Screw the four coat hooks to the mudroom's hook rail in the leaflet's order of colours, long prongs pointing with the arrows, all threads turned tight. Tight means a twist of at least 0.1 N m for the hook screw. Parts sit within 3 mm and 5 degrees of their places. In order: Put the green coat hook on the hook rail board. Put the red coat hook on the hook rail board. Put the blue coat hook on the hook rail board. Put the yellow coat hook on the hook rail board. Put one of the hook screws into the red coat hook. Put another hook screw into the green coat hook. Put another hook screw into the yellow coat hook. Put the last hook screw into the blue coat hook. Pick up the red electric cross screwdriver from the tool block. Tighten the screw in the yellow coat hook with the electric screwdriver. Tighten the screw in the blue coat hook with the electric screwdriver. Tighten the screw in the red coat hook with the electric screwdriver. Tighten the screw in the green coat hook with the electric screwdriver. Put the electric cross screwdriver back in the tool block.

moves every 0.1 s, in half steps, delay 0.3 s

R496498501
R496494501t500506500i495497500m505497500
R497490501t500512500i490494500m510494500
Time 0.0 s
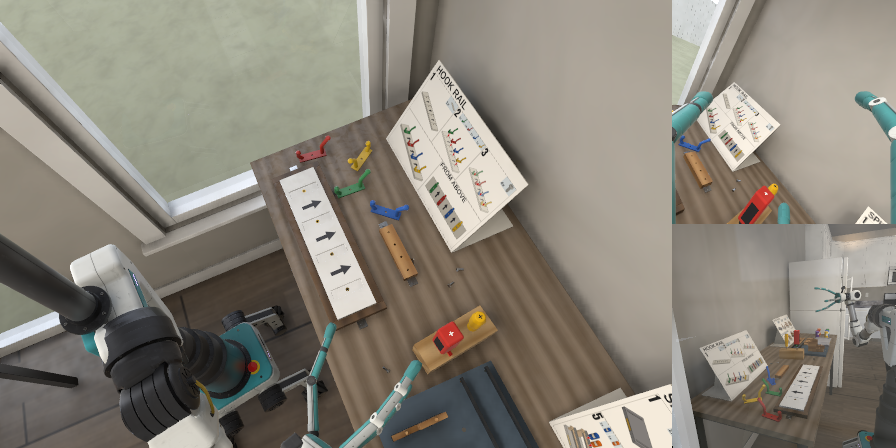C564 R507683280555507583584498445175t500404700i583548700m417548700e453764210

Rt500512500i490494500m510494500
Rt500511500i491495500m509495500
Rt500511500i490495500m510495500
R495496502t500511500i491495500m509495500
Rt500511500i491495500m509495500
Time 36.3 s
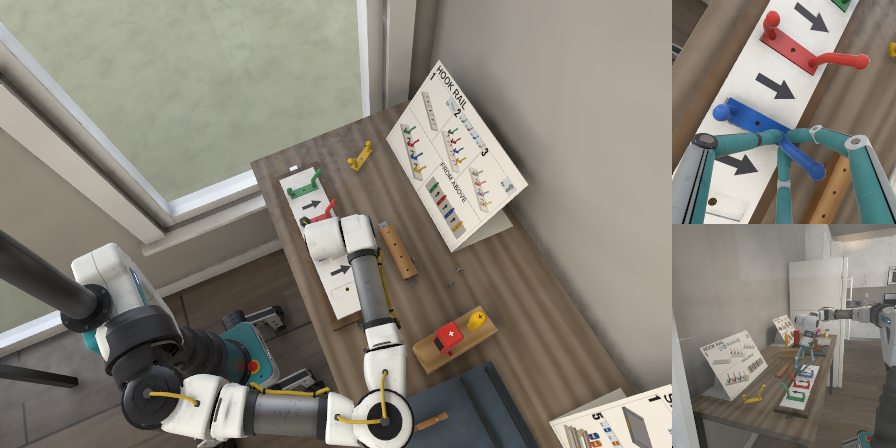C564 R485780370505594534592482535007t500491698i508505698m490505698e505710260

R494500498
R492500497499500502500
R494500498498500506500t500510497i484494494m517490493
R496502501497498508500
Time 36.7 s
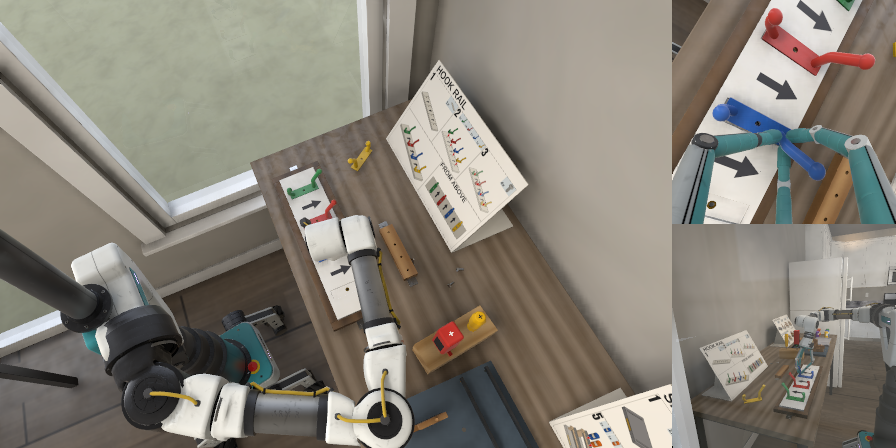C564 R485781370505594534592482535007t500491698i508505698m490505698e504710260

R500502500497498509500
R501502498496500505500
R501500496493500502500
R498500499489500496500
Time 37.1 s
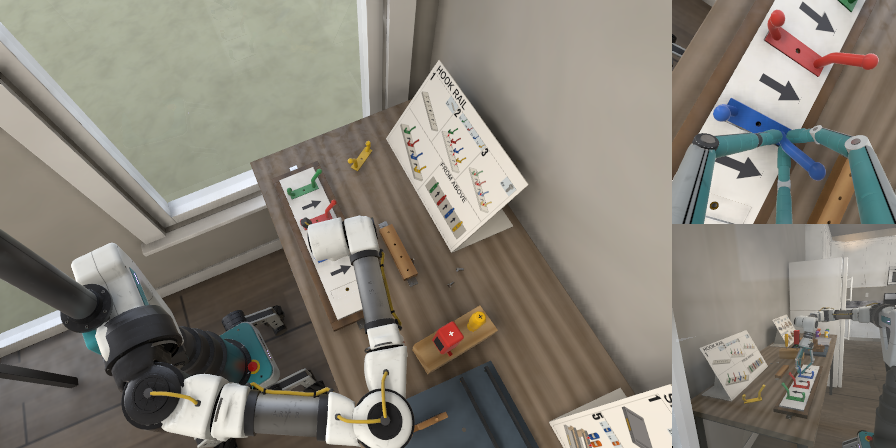C564 R484781370502594533592485536007t500491698i508506699m490506699e504711260

R498500506483500494500
R497502509482500491500
R497502514482500491500
R499502510487500493500
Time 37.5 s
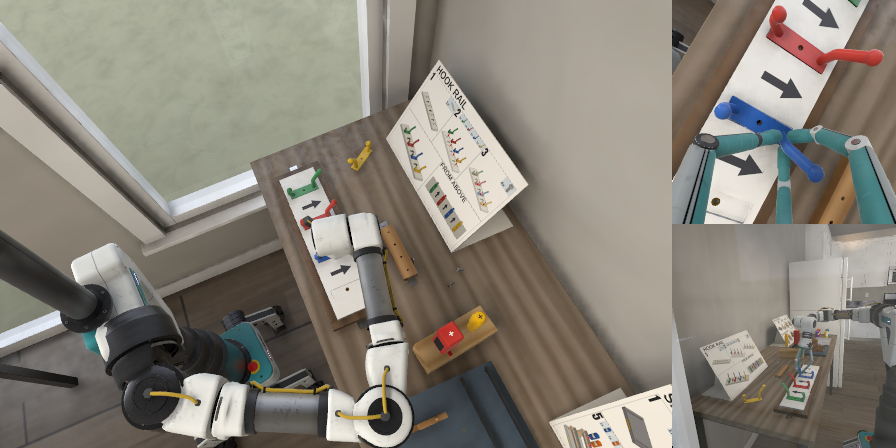C564 R485782370502596529592488537007t500491698i508506698m490506699e505711262

hold
hold
hold
Rt500505498i492496497m509495497
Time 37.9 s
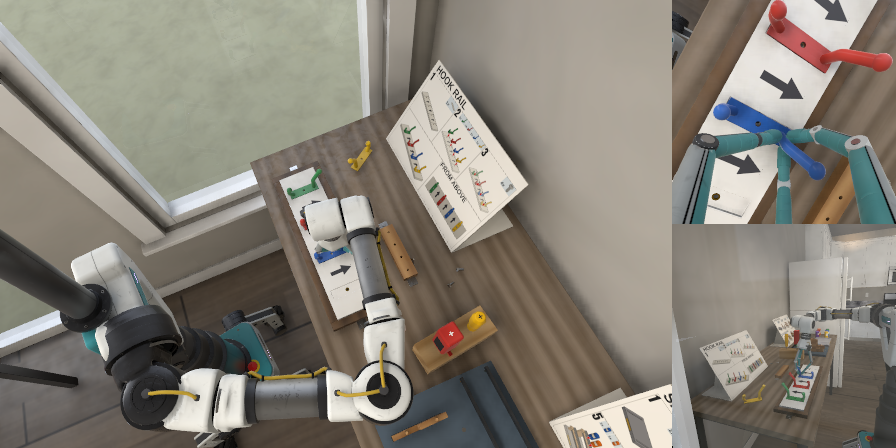C564 R484782371506598519592487538007t500491699i508505698m490505699e505708271

Rt500501500i499500500m500500501
Rt500499500i501501500m499501500
Rt500499500i501501500m499501500
Rt500498500i501501500m498501500
Rt500498500i502501500m498501500
Rt500491500i508504500m492504500
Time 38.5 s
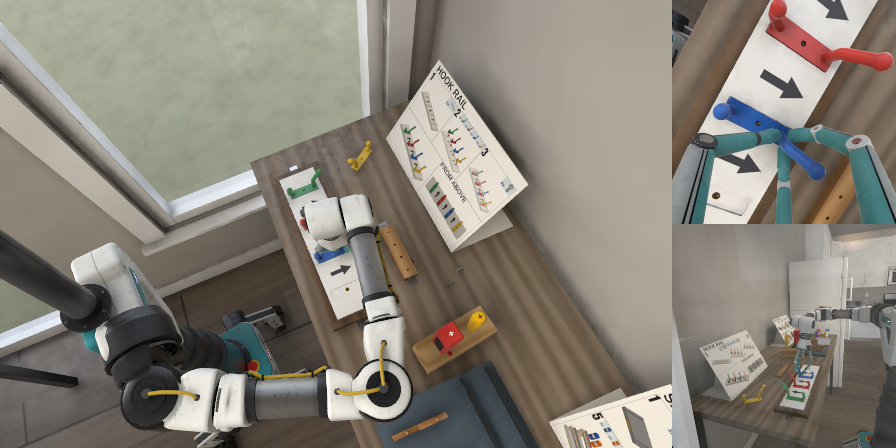C564 R485782371506598519592487538011t500489699i510506699m489506699e505708272

Rt500488500i509505500m492504500
Rt500492500m494504500
hold
R492482499i502500500
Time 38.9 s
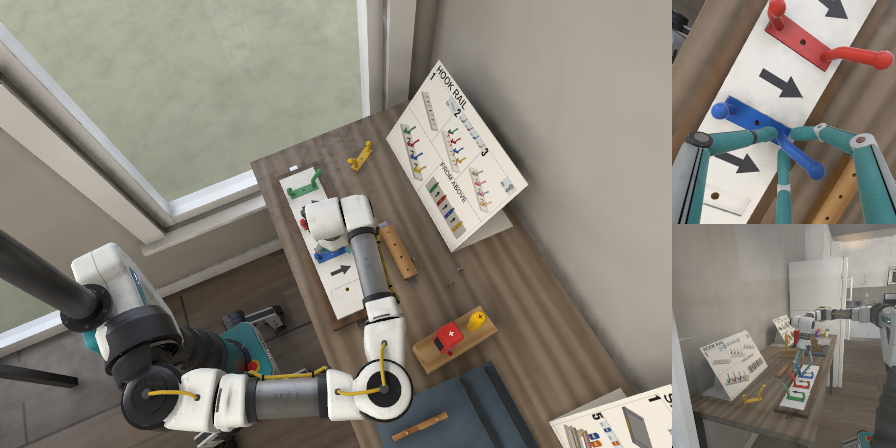C564 R485782371506598519592487538028t500479699i517510699m482510699e505708272

R486458497
R478426501501502498500
R473402510499504497500
R475400535497508497500
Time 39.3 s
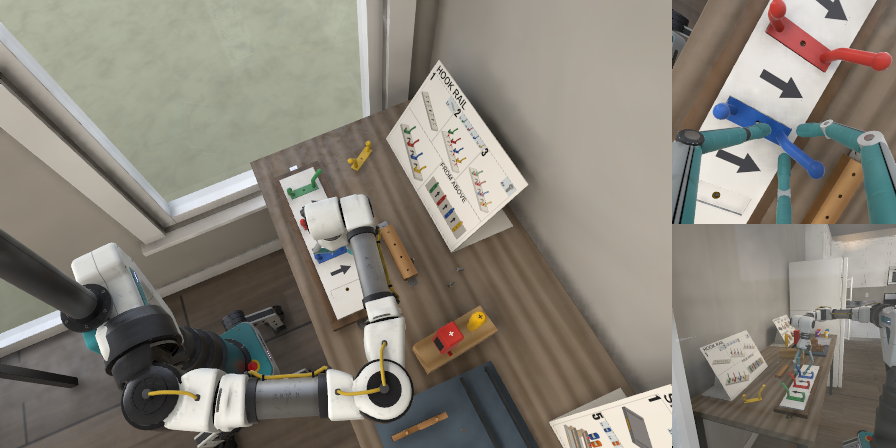C564 R484781371506598519592487538034t500476699i520511699m480512699e505708272

R488414570494514494500e490440588
R501440603493520491500
R513466624494524487500
R520486633495526485500
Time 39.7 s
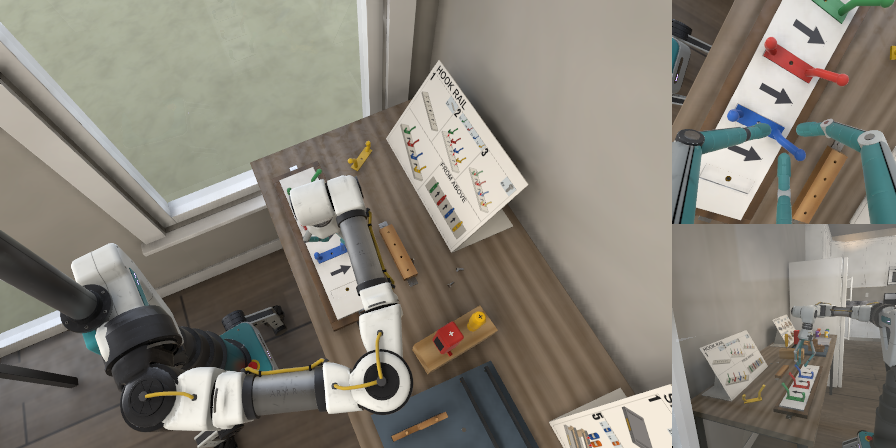C564 R481765374508598518593486535034t500476699i520511699m480512699e505700275

R524494634495526485500
R526496635497526486500
R526498635497526484500
R526498635500526483500
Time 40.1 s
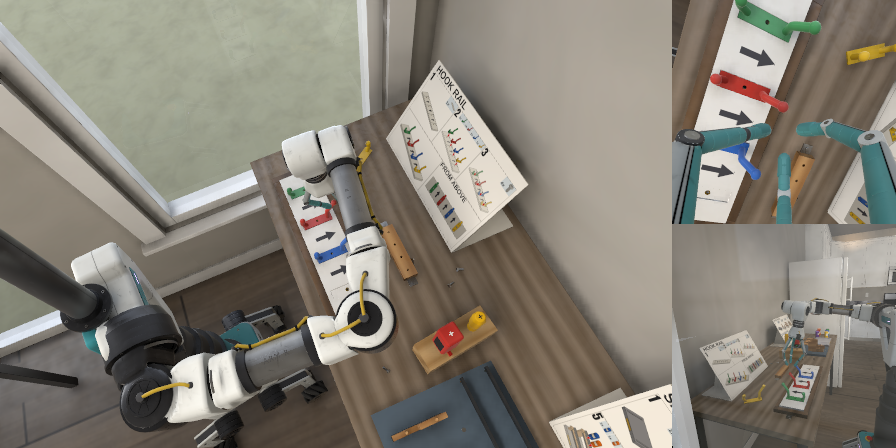C564 R485759398518598511596480520034t500476699i521511699m480512699e498692305

R526498635500524483500
R524508628500524483500
R523522619502522484500
R519538596503518486500
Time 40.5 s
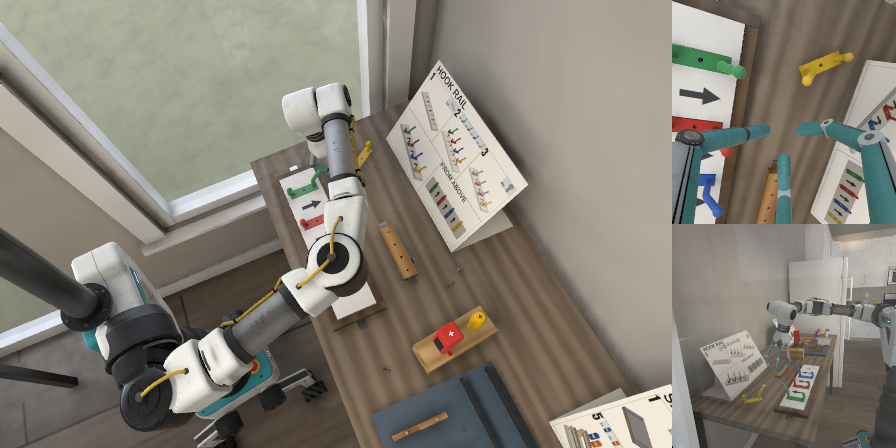C564 R490759419526596506596474507034t500476699i521511699m480512699e488690324

R513548560502510488500
R507546528
R504528508
hold
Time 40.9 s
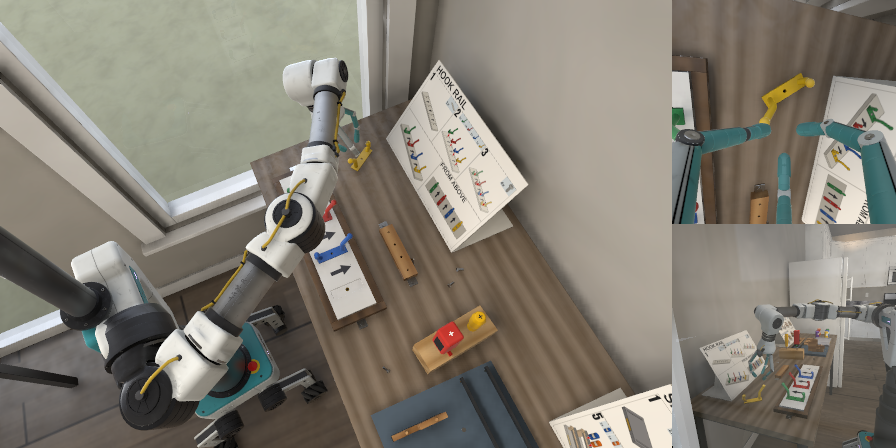C564 R494764438534594501594466495034t500476699i521511699m480512699e468693346

hold
hold
hold
hold
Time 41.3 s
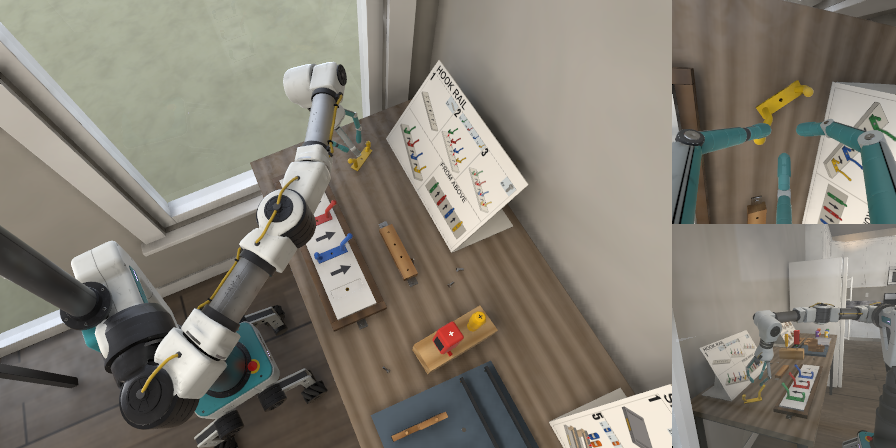C564 R495768440536593501593464494034t500476699i521511699m480512699e463697350

hold
R497498497
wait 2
R499498497
hold
